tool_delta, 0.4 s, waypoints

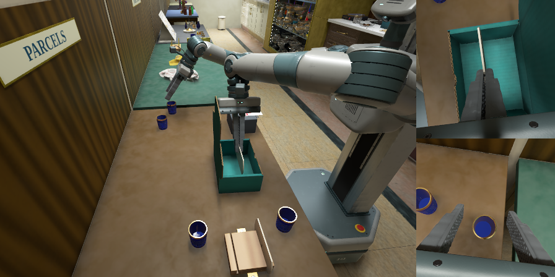R -195 448 969, -57 82 -5, -10 0 100, 71. L 99 451 552, 3 93 -38, -100 1 -7, 2. Base. Camera 1338, 0 60 80, 100 0 0

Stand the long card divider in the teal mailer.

R500500500 L481503546499500501498 B500500500
